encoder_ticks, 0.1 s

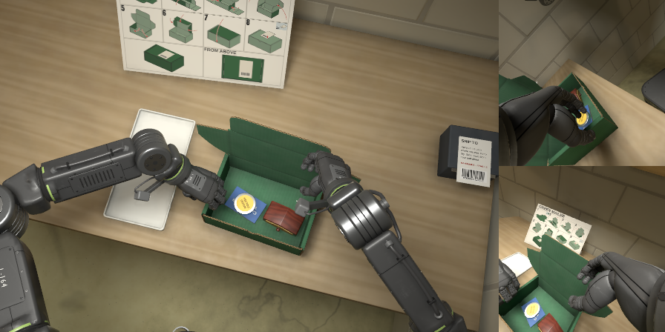R joints 91 34 -70 96 77 -69 55, 570 -24 1132, -8 38 -92, 96 27 3, 30, tips 13 18 104, 17 61 105, 3 61 105, -11 61 102, -23 63 92. L joints 84 55 -91 99 114 -59 -52, 492 164 940, -1 -1 -100, -5 100 -1, 30, tips 12 -18 105, 17 -61 105, 3 -61 105, -10 -62 103, -23 -63 92. Torso joints 711. Base. Camera 270 -46 2043, 29 13 -95, 42 -91 0
3083,2430,1253,3140,2928,1260,2671,30,13,18,104,17,61,105,3,61,105,-11,61,102,-23,63,92,2999,2669,1013,3171,3348,1380,1453,30,12,-18,105,17,-61,105,3,-61,105,-10,-62,103,-23,-63,92,711,0,0,2048

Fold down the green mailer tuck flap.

3145,2319,1208,3022,2903,1257,2770,30,13,18,105,17,60,105,3,61,105,-11,61,102,-23,63,92,2995,2603,1003,3044,3375,1371,1388,30,12,-18,105,18,-61,105,3,-61,105,-10,-62,103,-23,-62,92,711,0,0,2048
